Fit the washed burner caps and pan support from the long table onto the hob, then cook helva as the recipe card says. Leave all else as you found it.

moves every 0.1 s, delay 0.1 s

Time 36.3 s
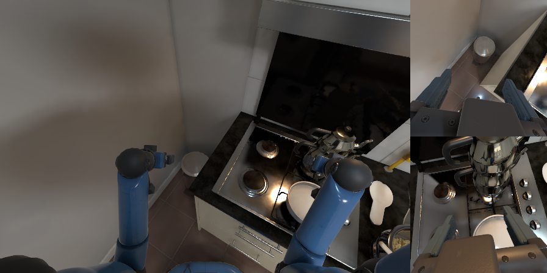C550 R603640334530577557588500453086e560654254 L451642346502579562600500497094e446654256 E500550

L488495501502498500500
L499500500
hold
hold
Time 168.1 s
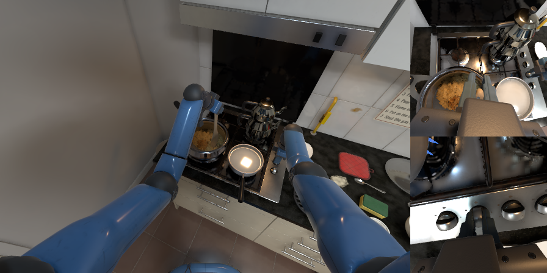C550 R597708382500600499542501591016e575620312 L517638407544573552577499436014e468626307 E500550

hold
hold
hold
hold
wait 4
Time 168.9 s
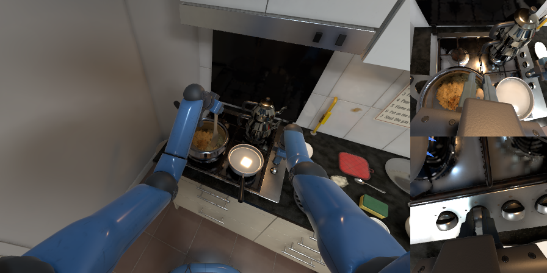C550 R597708382500600499542501591016e575620312 L517638407544573552577499436014e468626307 E500550

hold
hold
hold
hold
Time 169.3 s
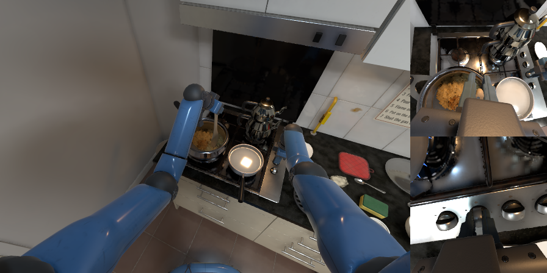C550 R597708382500600499542501591016e575620312 L517638407544573552577499436014e468626307 E500550

hold
hold
hold
hold
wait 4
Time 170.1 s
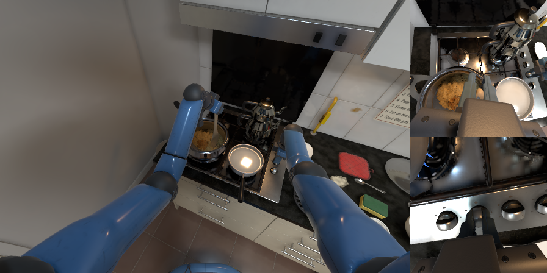C550 R597708382500600499542501591016e575620312 L517638407544573552577499436014e468626307 E500550

hold
hold
hold
hold
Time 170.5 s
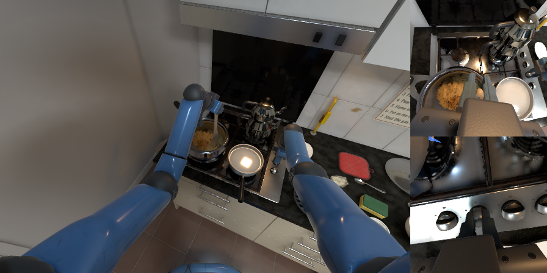C550 R597708382500600499542501591016e575620312 L517638407544573552577499436014e468626307 E500550

hold
hold
hold
hold
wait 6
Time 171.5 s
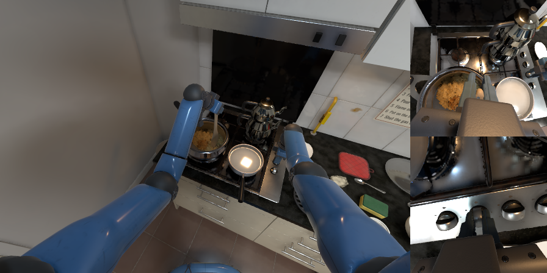C550 R597708382500600499542501591016e575620312 L517638407544573552577499436014e468626307 E500550

hold
hold
hold
hold
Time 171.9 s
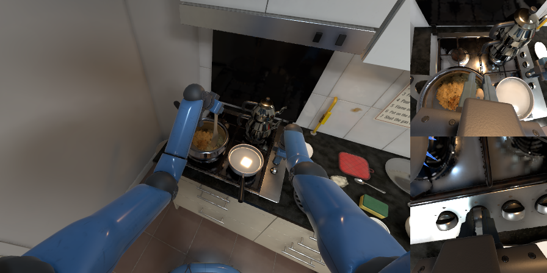C550 R597708382500600499542501591016e575620312 L517638407544573552577499436014e468626307 E500550

hold
hold
hold
hold
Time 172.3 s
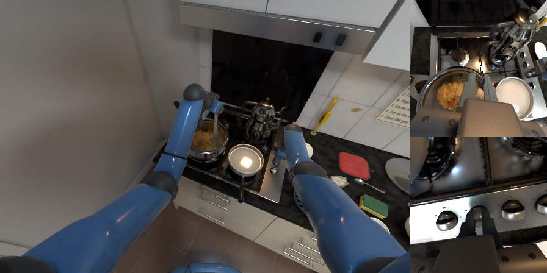C550 R597708382500600499542501591016e575620312 L517638407544573552577499436014e468626307 E500550

hold
hold
hold
hold
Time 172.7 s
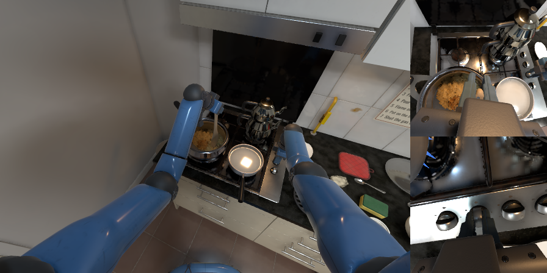C550 R597708382500600499542501591016e575620312 L517638407544573552577499436014e468626307 E500550

hold
hold
hold
hold
hold
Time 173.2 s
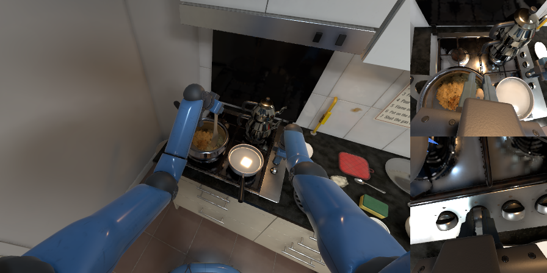C550 R597708382500600499542501591016e575620312 L517638407544573552577499436014e468626307 E500550

hold
hold
hold
hold
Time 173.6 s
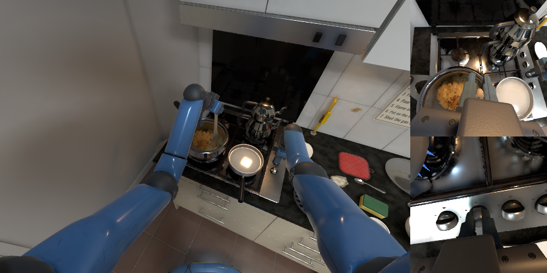C550 R597708382500600499542501591016e575620312 L517638407544573552577499436014e468626307 E500550

hold
hold
hold
hold
hold
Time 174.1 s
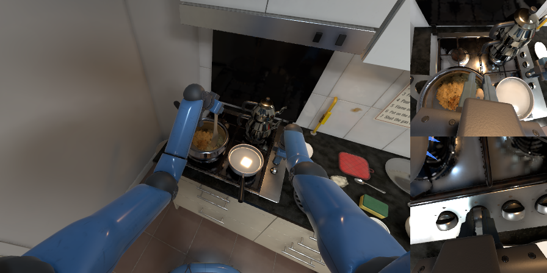C550 R597708382500600499542501591016e575620312 L517638407544573552577499436014e468626307 E500550

hold
hold
hold
hold
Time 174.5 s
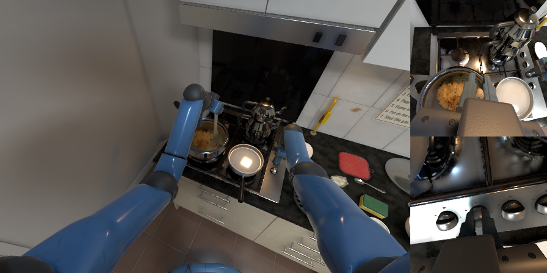C550 R597708382500600499542501591016e575620312 L517638407544573552577499436014e468626307 E500550

hold
hold
hold
hold
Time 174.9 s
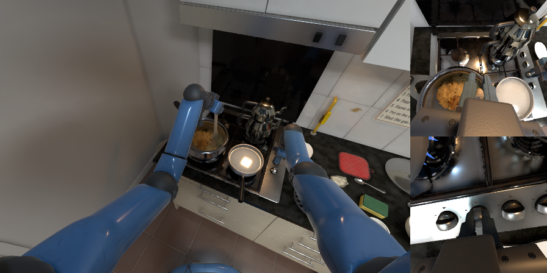C550 R597708382500600499542501591016e575620312 L517638407544573552577499436014e468626307 E500550

hold
hold
hold
hold
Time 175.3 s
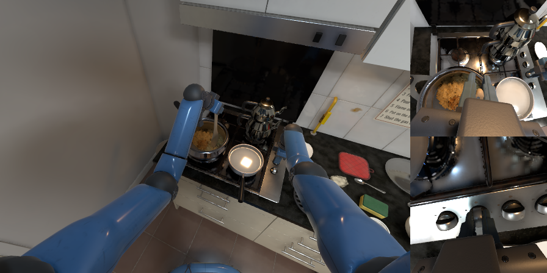C550 R597708382500600499542501591016e575620312 L517638407544573552577499436014e468626307 E500550

hold
hold
hold
hold
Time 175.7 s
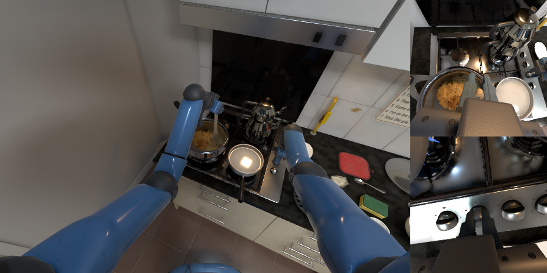C550 R597708382500600499542501591016e575620312 L517638407544573552577499436014e468626307 E500550

hold
hold
hold
hold
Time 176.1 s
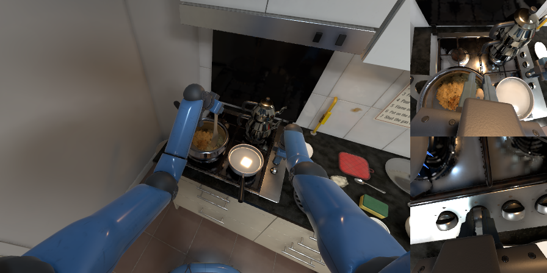C550 R597708382500600499542501591016e575620312 L517638407544573552577499436014e468626307 E500550

hold
hold
hold
hold
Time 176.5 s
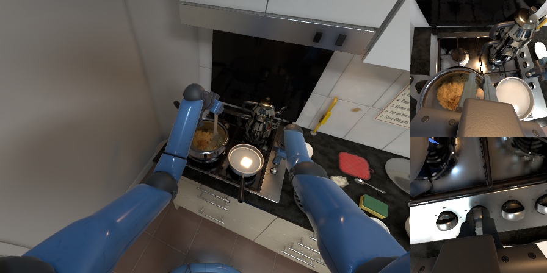C550 R597708382500600499542501591016e575620312 L517638407544573552577499436014e468626307 E500550

hold
hold
hold
hold
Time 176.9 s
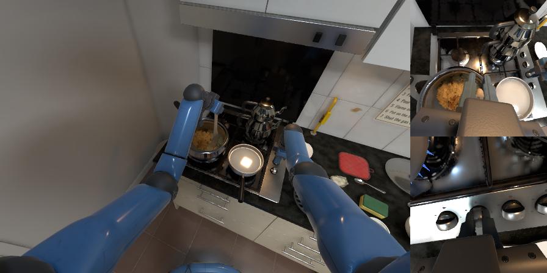C550 R597708382500600499542501591016e575620312 L517638407544573552577499436014e468626307 E500550

hold
hold
hold
hold
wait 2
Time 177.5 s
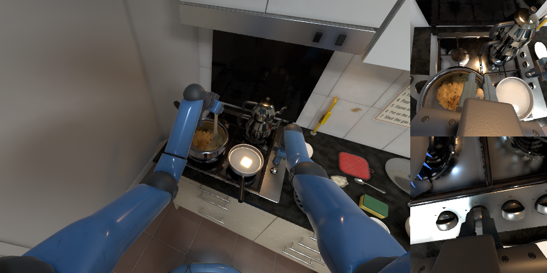C550 R597708382500600499542501591016e575620312 L517638407544573552577499436014e468626307 E500550

hold
hold
hold
hold
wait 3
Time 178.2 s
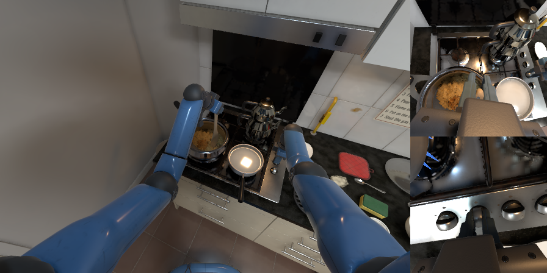C550 R597708382500600499542501591016e575620312 L517638407544573552577499436014e468626307 E500550

hold
hold
hold
hold
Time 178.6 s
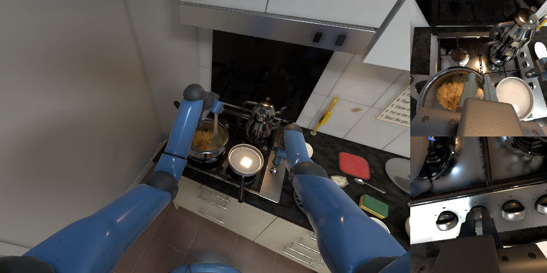C550 R597708382500600499542501591016e575620312 L517638407544573552577499436014e468626307 E500550

hold
hold
hold
hold
hold
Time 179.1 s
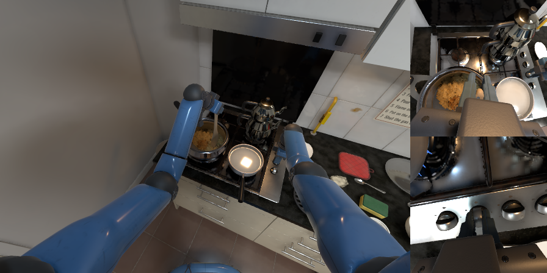C550 R597708382500600499542501591016e575620312 L517638407544573552577499436014e468626307 E500550

hold
hold
hold
hold
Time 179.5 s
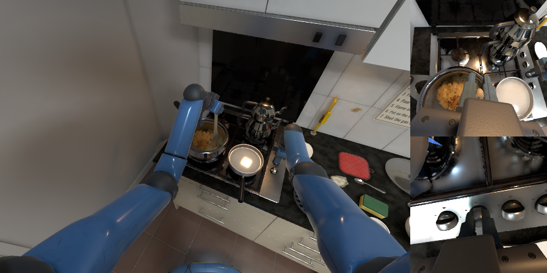C550 R597708382500600499542501591016e575620312 L517638407544573552577499436014e468626307 E500550

hold
hold
hold
hold
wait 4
